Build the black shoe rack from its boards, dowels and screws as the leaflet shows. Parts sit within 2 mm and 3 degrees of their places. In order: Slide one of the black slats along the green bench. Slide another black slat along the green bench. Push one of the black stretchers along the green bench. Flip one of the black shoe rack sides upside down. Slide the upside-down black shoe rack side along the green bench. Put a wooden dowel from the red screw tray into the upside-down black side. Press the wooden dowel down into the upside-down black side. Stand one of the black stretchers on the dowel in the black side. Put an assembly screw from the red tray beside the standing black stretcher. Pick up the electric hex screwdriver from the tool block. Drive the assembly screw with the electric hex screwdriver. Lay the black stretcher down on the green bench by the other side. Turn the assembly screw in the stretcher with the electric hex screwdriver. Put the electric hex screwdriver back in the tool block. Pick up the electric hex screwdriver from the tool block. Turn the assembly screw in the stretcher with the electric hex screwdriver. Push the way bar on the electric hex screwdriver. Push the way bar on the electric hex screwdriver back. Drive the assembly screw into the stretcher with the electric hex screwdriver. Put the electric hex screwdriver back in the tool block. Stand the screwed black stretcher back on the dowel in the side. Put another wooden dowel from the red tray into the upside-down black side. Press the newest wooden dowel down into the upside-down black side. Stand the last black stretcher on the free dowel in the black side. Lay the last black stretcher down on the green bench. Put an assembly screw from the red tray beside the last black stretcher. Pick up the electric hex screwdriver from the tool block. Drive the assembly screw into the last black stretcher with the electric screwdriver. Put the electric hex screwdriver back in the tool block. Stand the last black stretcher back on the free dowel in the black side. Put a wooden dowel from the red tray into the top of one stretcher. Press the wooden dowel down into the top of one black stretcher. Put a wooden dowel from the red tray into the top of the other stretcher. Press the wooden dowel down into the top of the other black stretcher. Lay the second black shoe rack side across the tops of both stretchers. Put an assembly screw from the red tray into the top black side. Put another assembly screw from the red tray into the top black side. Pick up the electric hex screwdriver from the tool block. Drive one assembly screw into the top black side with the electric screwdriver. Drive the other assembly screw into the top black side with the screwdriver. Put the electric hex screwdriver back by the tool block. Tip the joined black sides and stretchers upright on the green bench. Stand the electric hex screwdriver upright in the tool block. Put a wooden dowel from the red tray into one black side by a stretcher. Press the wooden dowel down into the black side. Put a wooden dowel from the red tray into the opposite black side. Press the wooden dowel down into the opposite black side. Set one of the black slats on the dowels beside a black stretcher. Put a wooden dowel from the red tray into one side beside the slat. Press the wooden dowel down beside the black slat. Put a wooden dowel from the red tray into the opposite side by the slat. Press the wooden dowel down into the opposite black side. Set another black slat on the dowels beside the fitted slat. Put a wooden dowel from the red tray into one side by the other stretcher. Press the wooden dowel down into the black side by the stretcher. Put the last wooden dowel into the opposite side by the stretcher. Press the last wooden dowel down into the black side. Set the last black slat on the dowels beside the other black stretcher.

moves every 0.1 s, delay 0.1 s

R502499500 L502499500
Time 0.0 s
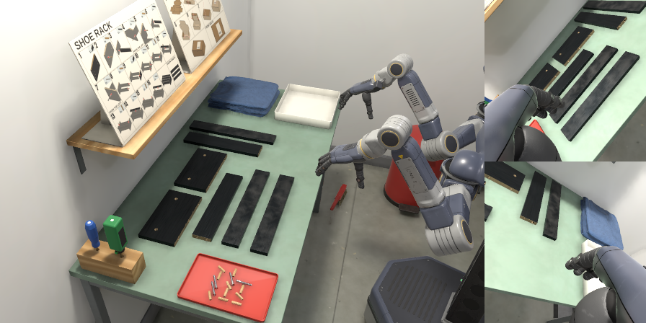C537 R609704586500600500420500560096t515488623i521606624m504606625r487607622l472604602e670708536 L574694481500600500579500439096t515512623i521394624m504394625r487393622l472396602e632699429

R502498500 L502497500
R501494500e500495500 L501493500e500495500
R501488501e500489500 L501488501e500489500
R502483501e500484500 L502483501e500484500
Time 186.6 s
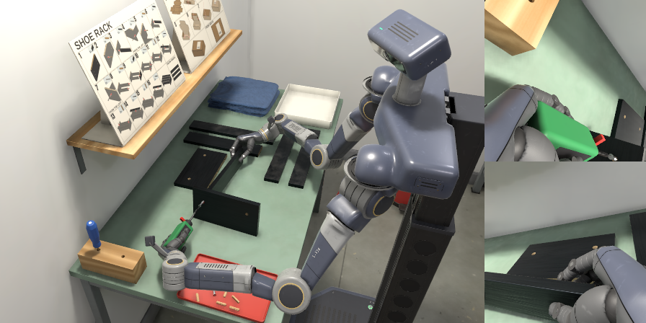C537 R500761588464554424408490537009t519537624i525562625m503560624r487559620l474558609e580731553 L455747475534510593569429483035t514479624i524429626m504428625r487436622l472433609e532719405

L500500507
L501500509501502499500
L502500510501503499500
L502499511i497535486m501518493
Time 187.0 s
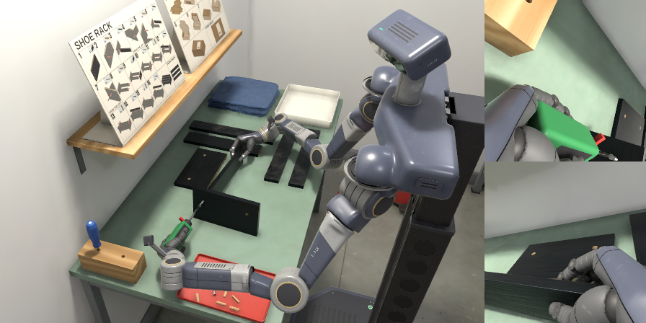C537 R500761588464554424408490537009t519537624i525562625m503560624r487559620l474558609e580731553 L454747475535510593568429482035t519479624i523428626m504430625r487436622l472433609e531718406

L501499511500503500500t500454480
hold
L504499509501502501500t496455480
L505500509
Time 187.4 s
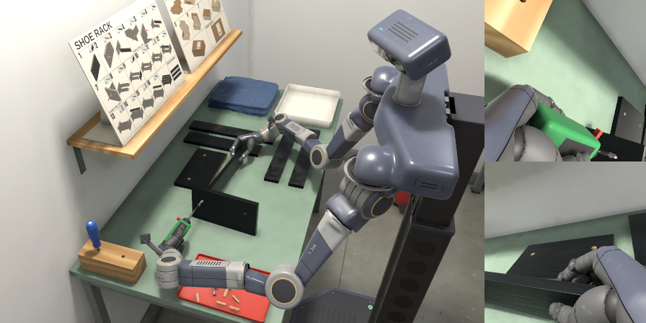C537 R500761589463554424408490537009t519537624i525562625m503560624r487559621l474558609e580731553 L453747477538510592567428480033t524478624i516428625m503432624r487436622l472433609e528717407

L505500509t494455480
L505500509
L505500509t493455480i504535486
L505500509
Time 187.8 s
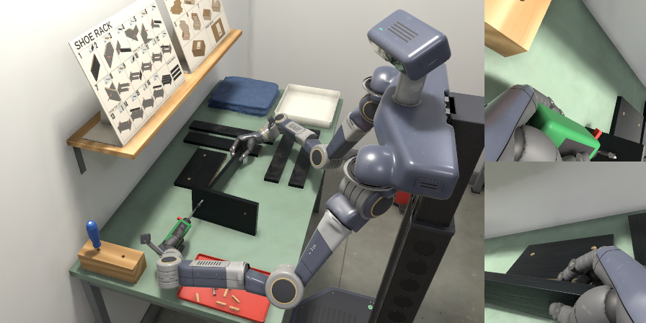C537 R500761589463554424408490537009t519537624i525562625m503560624r487559621l474559609e580731553 L453747477538509592567428480033t524478624i516428625m503432624r487436622l472433609e529717407

L505500509t491455480
L505499509
L505499509
L505499509t490454480
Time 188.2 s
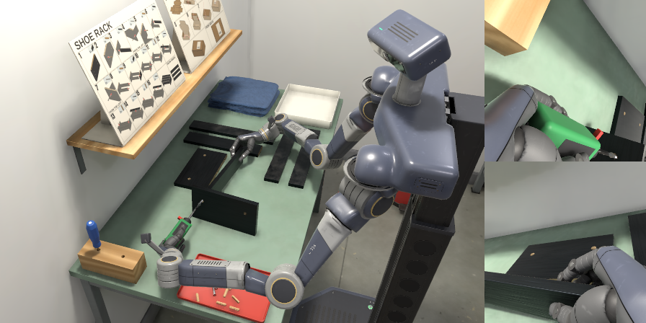C537 R500761589463554424408490537009t519537624i525562625m503560624r487559621l474559609e580731553 L454747477538510592567428480034t522479624i520427626m503432625r487436622l472433609e529717407

L505499509
hold
L505500509
hold
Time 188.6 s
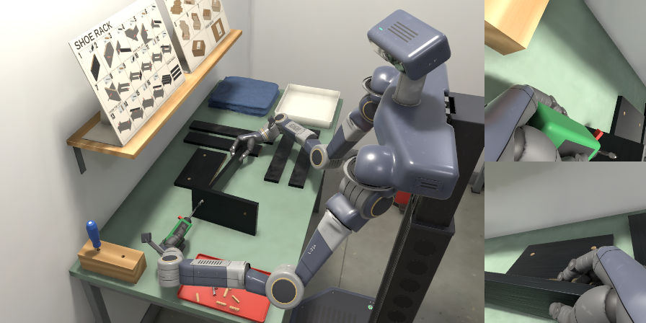C537 R500761589463554424408490537009t519537624i525562625m503560624r487559621l474559609e580731553 L454747478538510592566428480034t522479624i520427626m503432625r487436622l472433609e529717407

L505499509
L505499509
Lt490454479m502516493
L504499507
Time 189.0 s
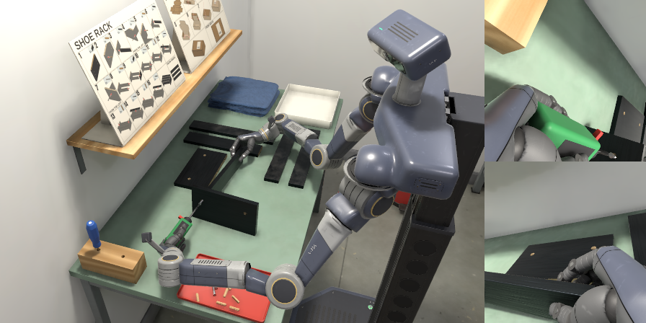C537 R500761589463554424408490537009t519537624i525562625m503560624r487559621l474559609e580731553 L454747478538510592566428480034t522479624i520428626m503432625r487436622l472433609e529718407

L503499505
L501498502
L501498500
hold
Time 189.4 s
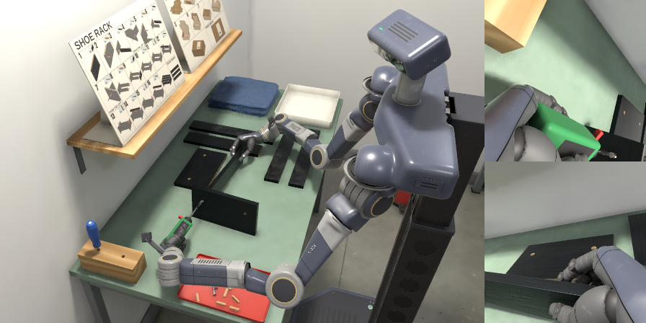C537 R500761589463554424408490537009t519537624i525562625m503560624r487559621l474559609e580731553 L454747478538510592566428480034t521479624i520427626m503431625r487436622l472433609e529717407

Lt491453478i500535486m502515494
L500499500
hold
hold
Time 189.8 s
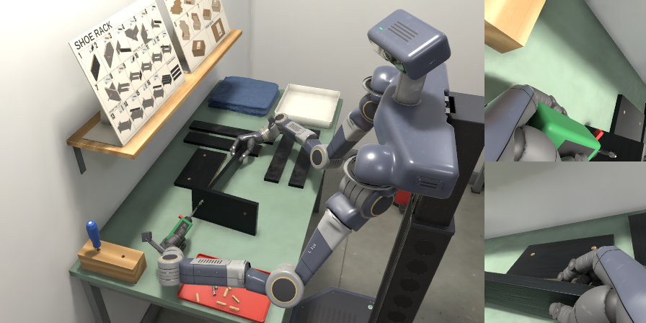C537 R500761589463554424408490537009t519537624i526562625m503560624r487560621l474559609e580731553 L454747479538510592566428480035t521479624i520427626m504431625r487436622l472433609e529717407

hold
hold
Lt492453478r500506498
hold
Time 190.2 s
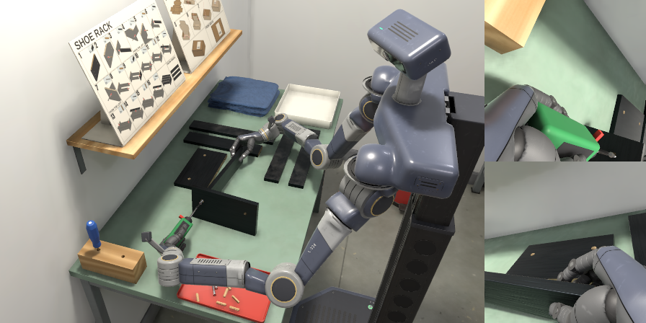C537 R500761589463554424408490537009t519537624i526562625m503560624r487559621l474559609e580731553 L454747479538510592566428480035t518479624i520427626m504430625r487435622l472433609e529717408

hold
R500511496498500494500 Lm501517493r501503499
R500511496497499491500
R500511496497500492500i494475489l499499500
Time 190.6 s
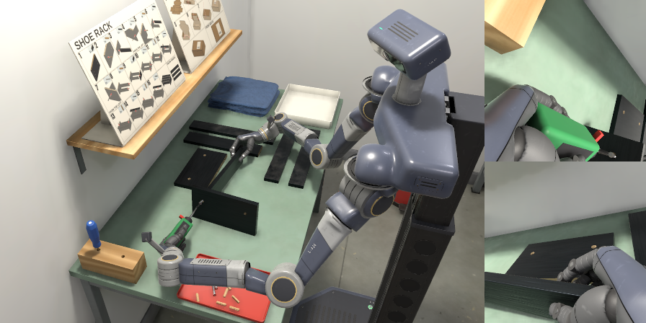C537 R500761589465554423407493537009t519537624i525561625m503560624r487560621l474559609e579731553 L454747478538510592566428480035t518479624i520427626m504430625r487437621l472433609e529717407

hold
R501512496
hold
Lr501505499
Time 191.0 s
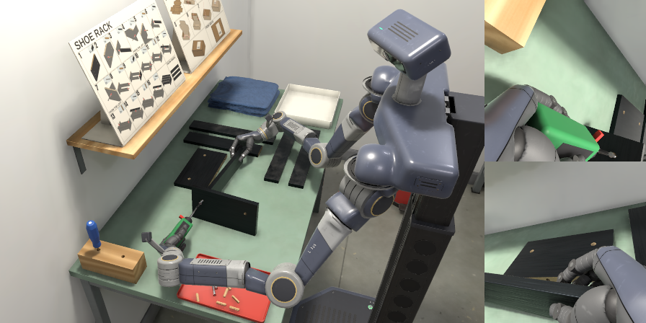C537 R500761589467554423407496537009t518537624i525561625m503560624r487560621l474560609e579731554 L454747478538510592566428480035t518479624i520427626m504430625r487436621l472433609e529717407

hold
L501499501
L501499504r500501499
L501499506500502502500e496497500
L502499508500503502500
L503499509r501505499
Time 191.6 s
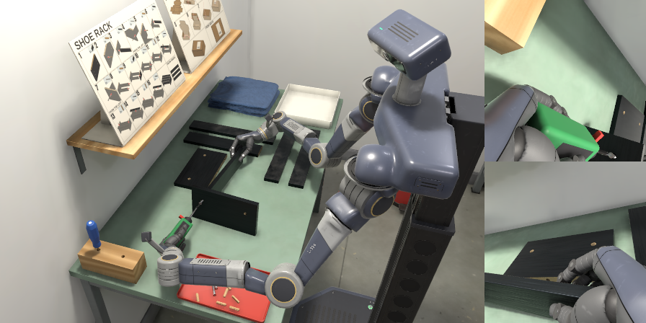C537 R500761589467555423407496537009t518537624i525561625m503560624r487560621l474560609e579731554 L454747479539510592566428480035t518479624i520428626m504430625r487436621l472433609e528717407

L503499509501503501500
L503499509
L504499510r500503499
hold
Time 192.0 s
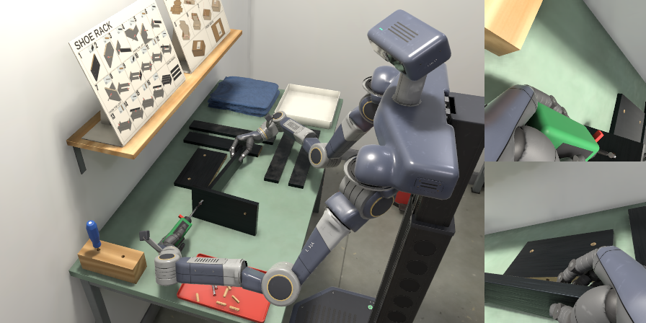C537 R500761589467555423407496537009t518537624i525561625m503560624r487560621l474560609e579731554 L453747479540510591566428479035t518479624i520428626m504430625r487437622l472433609e526716408

L505500510
hold
hold
L506499511
hold
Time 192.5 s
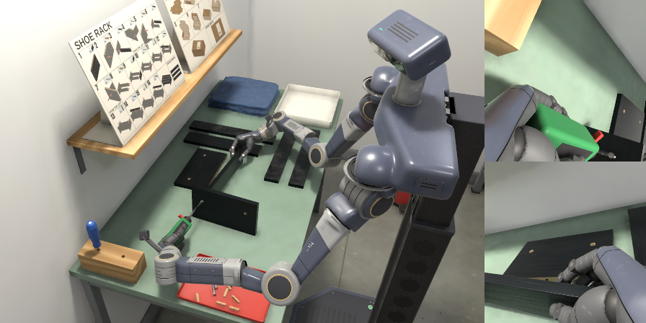C537 R500761589467555423407496537009t518537624i525561625m503560624r487560621l474560609e579730554 L453747479540510591566428479035t516479624i520428625m504430625r487436621l472433609e526716408

L506500511t495453478i500534487m501517494r501505499
hold
L506500511
L506501511500502502500i504536486r501500500
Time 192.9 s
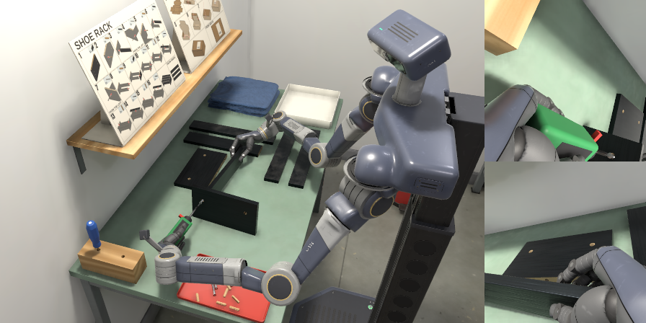C537 R500761589467555423407496537009t518536624i525561625m503560624r487560621l474560609e579730554 L453747480540510591566428479035t517479624i515428625m504430625r486437621l472433609e526716408

Lr501498500
L506500511
Li498534487r501504499
L506499511i497533488r501506498
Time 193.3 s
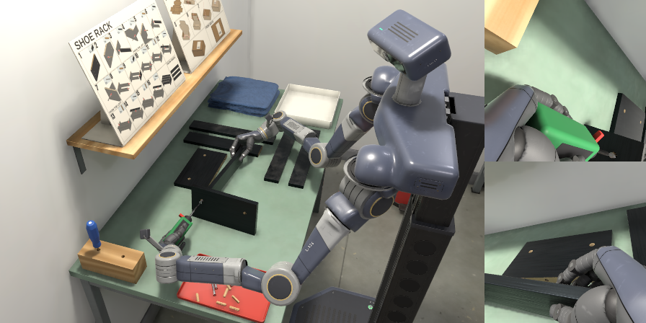C537 R500760589467555423407496537009t517536624i525560625m503560624r487560621l474560609e579730554 L454747480540511591565427480035t517479624i523428626m505430625r487435622l472433609e526716408

hold
Lt494453478i495532488m499517494r500499500
L505500511t488453477i505537485r500491503
hold
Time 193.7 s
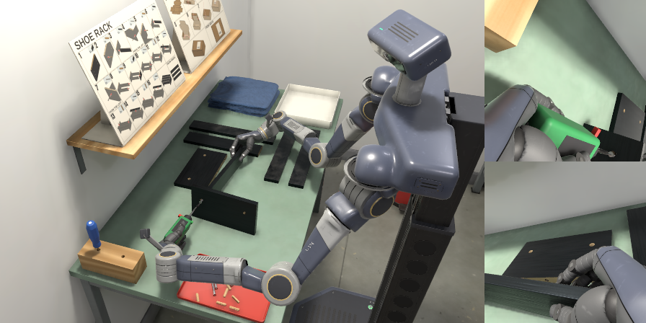C537 R500760589467555423407496537009t517536624i525560625m503560624r487560621l474560609e579730554 L454747480540510591564426480034t525478624i517427625m504432625r487441620l472433609e527716408

L506499511i502534487r500499500
L506499511m501513495r501508497
hold
L506500512
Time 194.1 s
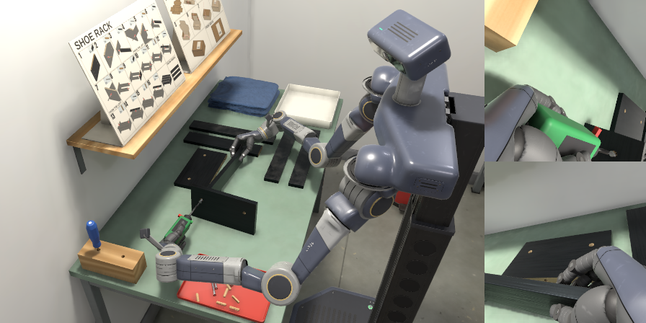C537 R500760589467555423407496537009t517536624i525560625m503560624r487560621l473560609e579730554 L454747481540510591564426480034t525478624i518427625m504432625r488439620l472433609e527716408

Lm501514495r500499501
L507499512t497453477i502533489m500513495r500501500
L507499513
Lr500500499
Lr500499500
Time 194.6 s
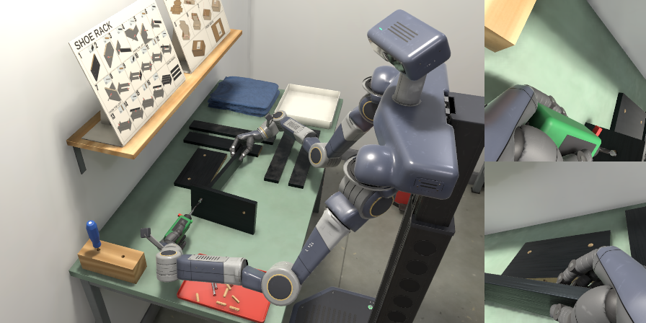C537 R500760590466555424407496538009t517536624i525560625m503560624r487560621l473560609e579730554 L454747481540511591565427480033t528477623i519426626m504432625r488440621l472433609e527716408

L507500513
Lt495454478r500503499
hold
Lr500502500
L508500514r500499501
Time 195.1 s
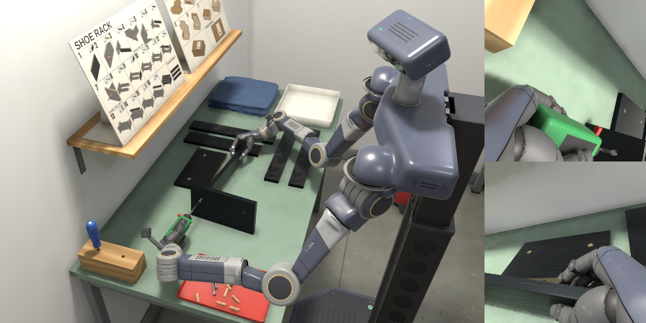C537 R500760590466555424408496538009t517536624i525560625m503560624r487560621l473560609e579730554 L454748481540511591566427480033t528477623i519426626m504433625r488441620l472433609e527716408

hold
L508500515r500496501
hold
hold
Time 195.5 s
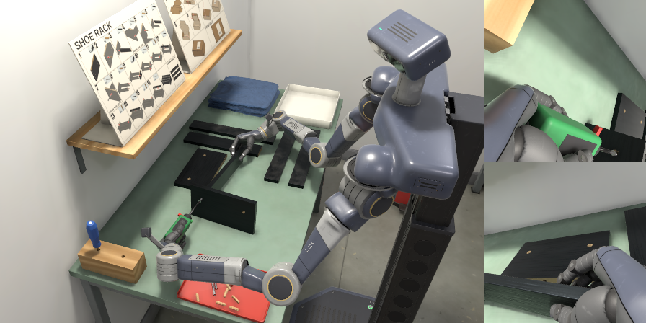C537 R500760590466555424408496538009t517536624i525560625m503560624r487560621l473560609e579730554 L454748481540511591566428480033t528477623i519426626m504433625r488438621l472433609e527716408

L508500515r500503499
Lr500505498
L508500514
L507500512r500499500
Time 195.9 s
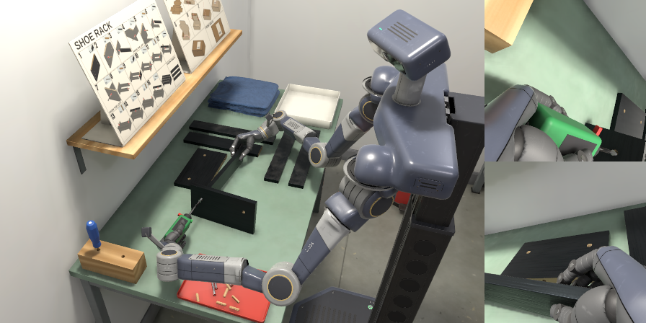C537 R500760590466555424408496538009t517536624i525560625m503560624r487560621l473560609e579730555 L454748482540511591566428480033t528477623i519426626m504433625r488441620l472433609e527716408

L506499509
L505499507
L505499507r500502500
hold
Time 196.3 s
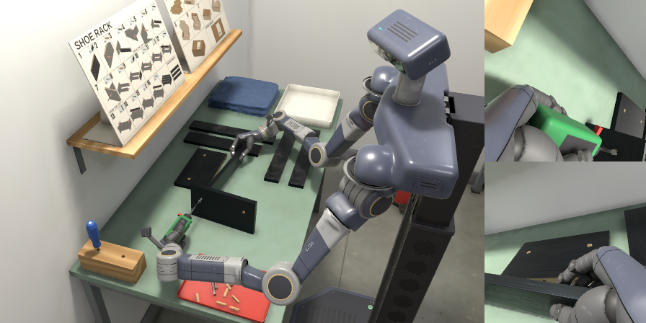C537 R500760590466555424408496538009t517536624i525560625m503560624r487560621l473560609e579730554 L454748481540511591566428480033t528477623i519426626m504433625r488439620l472433609e527716408

hold
L504499507499501496500r500497501
L504498506497500491500r500495501
L504498505496500489500
L504498505496500488500r500501500
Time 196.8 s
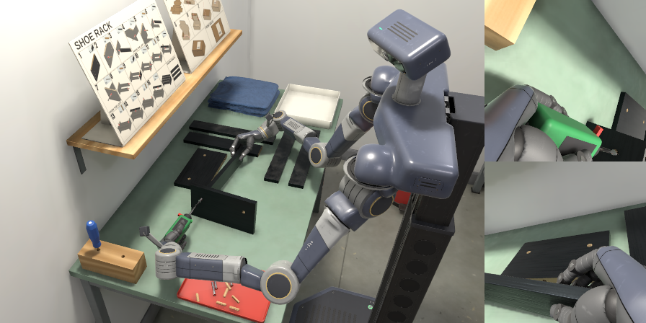C537 R500760590466555424408496538009t517536624i525560625m503560624r487560621l473560609e579730554 L454747481540512591562423482034t526477623i520426626m504432625r488438621l472433609e526715408

L503498504496500487500t499454477m501515494r501506498
L503498504496500488500
L503498504497500492500r500501500
hold
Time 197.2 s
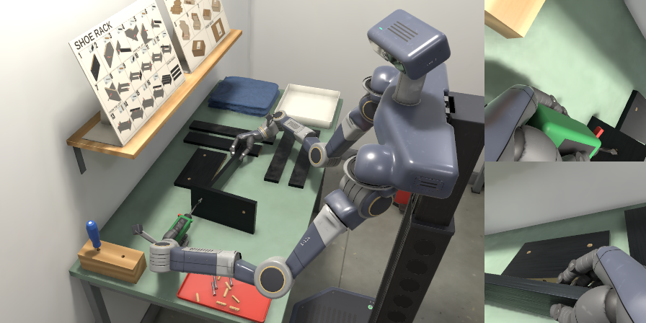C537 R500760590466555423408496538009t517536624i525560625m503560624r487560621l473560609e579730554 L454747481541511591547413490034t524477624i521426626m504431625r488439621l472433609e522711409

L503499504501501499500t501453477
hold
Lm500516494r500499500
L502499504
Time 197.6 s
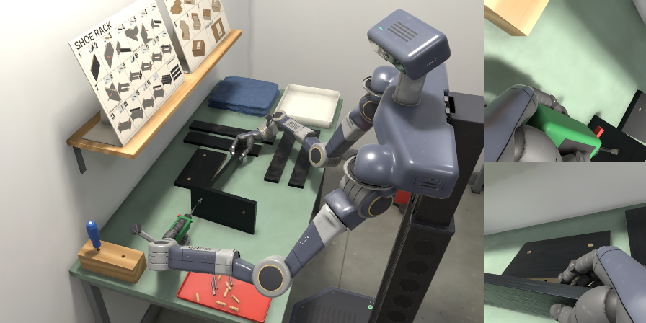C537 R500760590466555423407496538009t517536624i525560625m503560624r487560621l473560609e579730554 L454747481541512590545411491034t525477624i521426626m505431625r487438621l472433609e521710409

L500499500
L497498494501501500500t502454477r500503499
L492495484500502501500e494489497
L489493478499503503500e490485496
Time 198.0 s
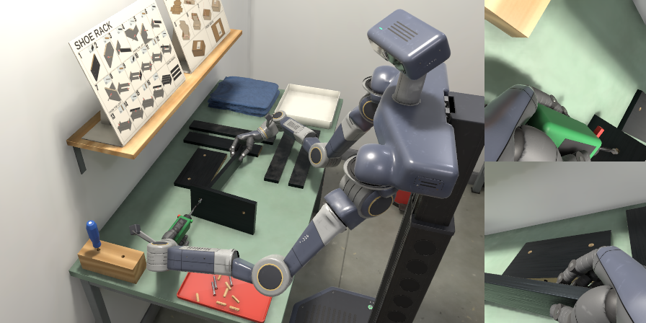C537 R500760590467555423407496537009t517536624i525560625m503560624r487560621l473560609e579730554 L454747480542512590545411490034t525477624i521426626m504431625r487438621l472433609e520710409

L489491482496505507500i499533488m500515494r500499500
L491487491493508511500
L492485495492510513500
L492485496492510513500t502453477r500502500
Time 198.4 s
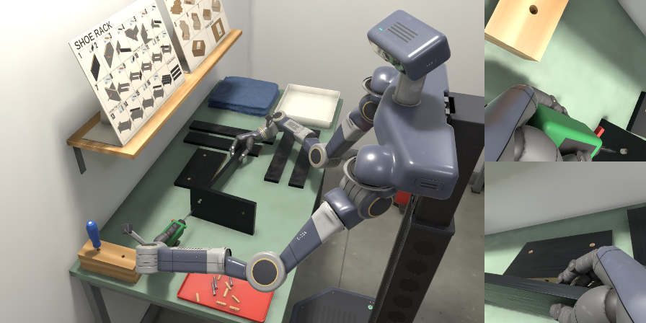C537 R499760589467555423407496537009t517536624i525560625m503560624r487560621l473560609e579731554 L449743472547521586554416492034t526478623i521426626m504431625r487439621l472433609e516703408

L492486495491510513500
L492486495491510513500
L492486495492509513500r500496501
L493485495492509513500
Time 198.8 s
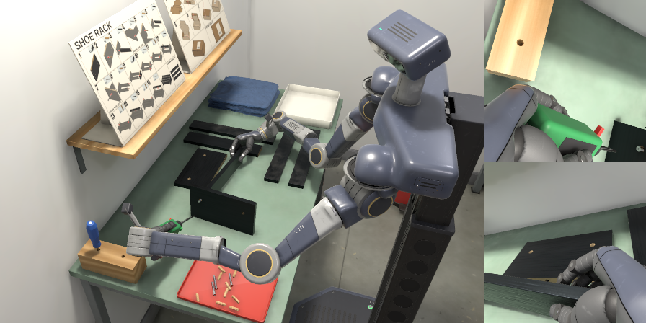C537 R500760589467555423407496537009t517536624i525560625m503560624r487560621l473560609e579731554 L446738469553542574568427492033t527477623i521426626m504432625r487440621l472433609e513697407

L493485495492509513500
L493486495491510513500r500503499
L493486495491510513500r501505498
L493485496492509513500
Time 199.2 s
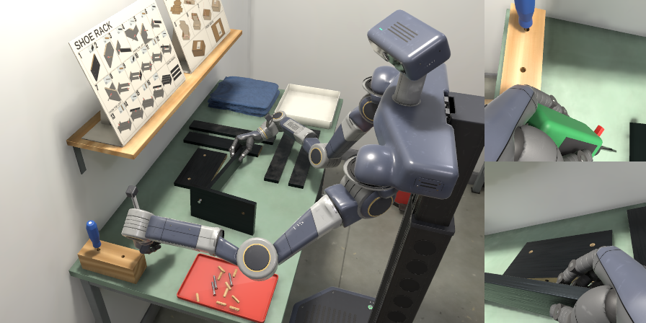C537 R500760589467555423407496537009t517536624i525560625m503560624r487560621l473560609e579731554 L443732466553561559580441490033t527477623i521427626m504432625r487437621l472433609e511691406

L493485495492509513500r500499500e497486495
L493485495492510513500
L494486496492510512500t501453477r500500501
L494486496492509512500r500502500
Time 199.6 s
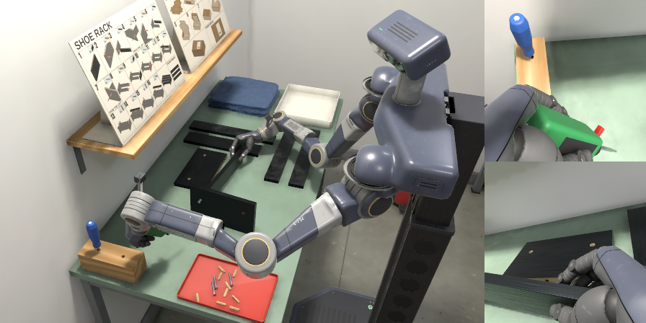C537 R500760589467555423407496537009t517536624i525560625m503560624r487560621l473560609e579731554 L439727463546577543588456484033t528478623i521427626m504432625r488439620l472433609e510686404

L494486496492509513500
L494486495492510513500r500496501
L495486495491510513500
L494486495491509513500
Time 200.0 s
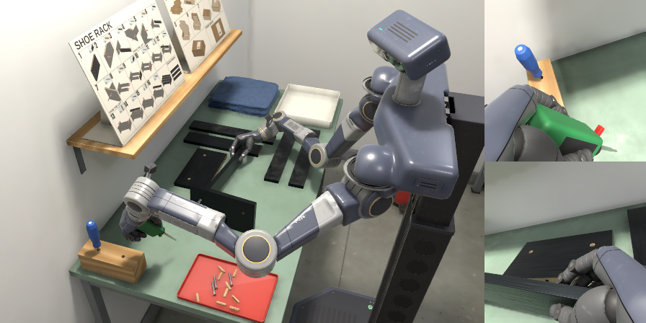C537 R500760589467555423407496537009t517536624i525560625m503560624r487560621l473560609e579731554 L436722460535590526592471475033t528477623i521427626m504432625r488440621l472433609e509682402

L494486496492509513500r500503499
L495487496492510513500r500505498
L495487496492510513500e502492493
L492488497492509513500r500499500e501492495
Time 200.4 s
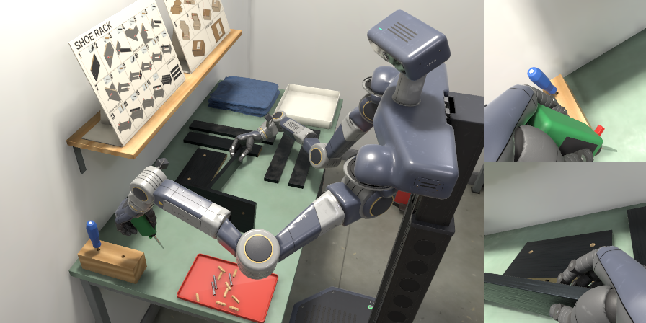C537 R500760589467555423407496537009t517536624i525560625m503560624r487560621l473560609e579731554 L433716457519598510592486464033t529477623i521427626m504432625r488439621l472433609e510679399

L481490501493508511500e495492507
L469494506494507509500e489492520
L463499511496505506500r500502500e485492531
L464503513498502503500e484492538
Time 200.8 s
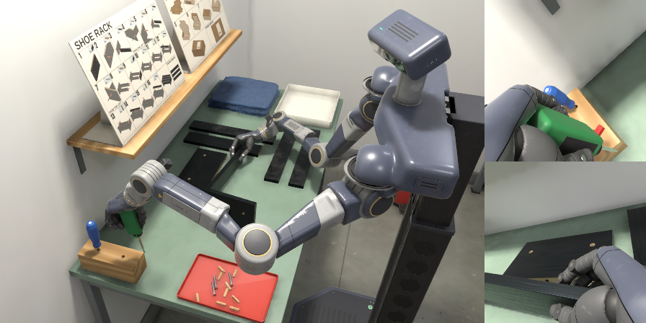C537 R500760589467555423407496537009t517536624i525560625m503560624r487560621l473560609e579731554 L424712456503600498588497453033t529477623i521427626m504433625r488439621l472433609e508676402

L473503511e488493533
L483501508r500496501e493495524
L492500504e496496513
hold
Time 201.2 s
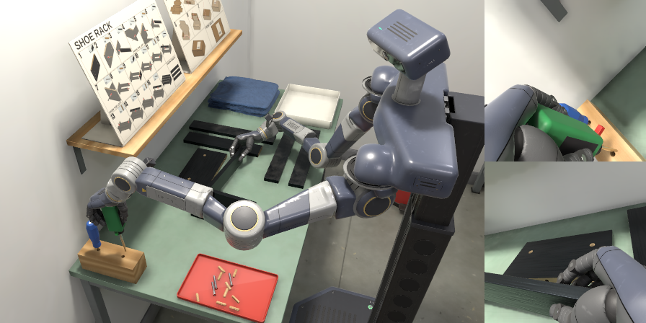C537 R499760589467554423407496537009t518536624i525560625m503560624r487560621l473560609e579731554 L411714460500600496588498452033t529477623i521427626m504433625r488440621l472433609e503673416

Lr500503499
Lr500505498
hold
Lr500499500
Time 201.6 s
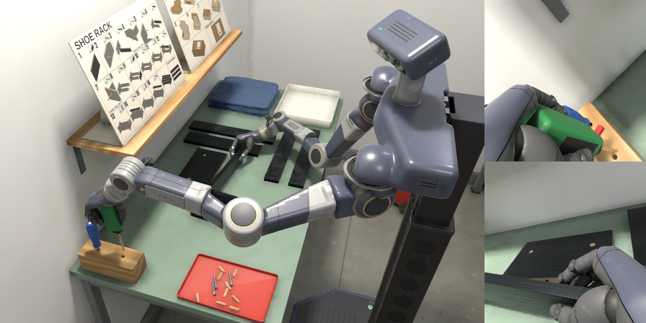C537 R500760589467555423407496537009t518536624i525560625m503560624r487560621l473560609e579731554 L411714461500600496588498452033t529477623i521427626m504433625r488440620l472433609e503672417

hold
L500500501
Lr500502500
L500499502
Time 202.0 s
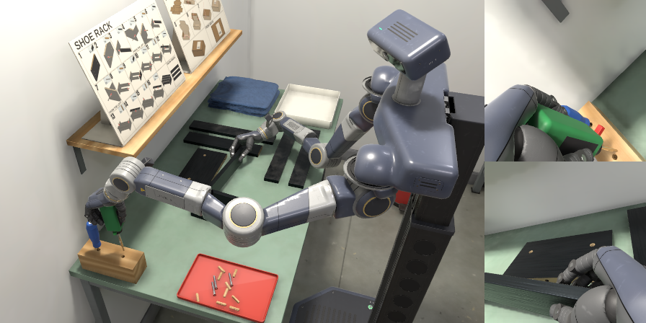C537 R500760589467555423407496537009t518536624i525560625m503560624r487560621l473560609e579731554 L411714461500600496588498452033t529477623i521427626m504433625r488439620l472433609e503672417

hold
Lr500496501
L501499500500502500500
L501498499499504501500
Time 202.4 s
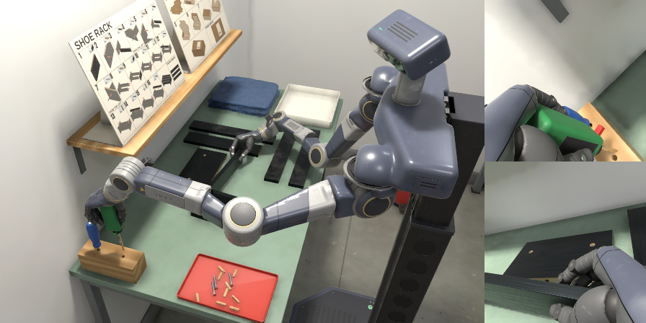C537 R500760589467555423407496537009t518536624i525560625m503560624r487560621l473560609e579731554 L411714461500600496587498452033t529477623i521427626m504433625r488439621l472433609e503672417

L501498499498507501500r500503499
L501498499497509501500r500505498
L501499500497509501500
L501499499498506501500r500499501
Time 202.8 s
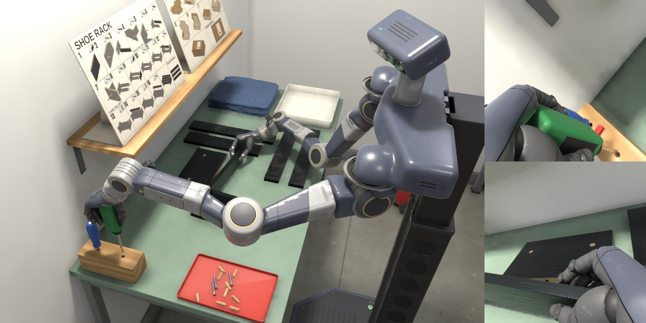C537 R499760589467555423407496537009t518536624i525560625m503560624r487560621l473560609e579731554 L411714460498600493582498442033t529477623i521427626m504433625r488441620l472433609e503672417

L501498500499504501500
hold
L500499501r500496501
hold
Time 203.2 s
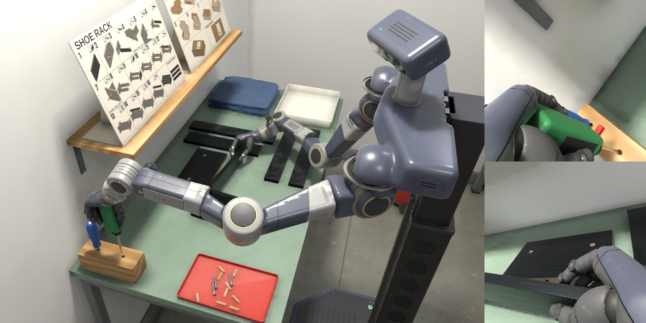C537 R500760589467555423407496537009t518536624i525560625m503560624r487560621l473560609e579731554 L411714460496600492579498438033t529477623i521427626m504433625r488439621l472433609e503673417

hold
L501501500500501500500r500504499
L501504500500503500500
L501508500500503500500
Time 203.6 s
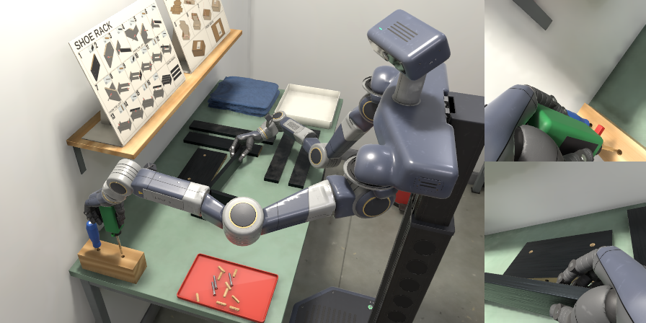C537 R500760589467554423407496537009t518536624i525560625m503560624r487560621l473560609e579731554 L411715460496600492578498437033t529477623i521427626m504433625r488439621l472433609e502673417

L501510500r500497501
L501511500
L501509501
L500504501
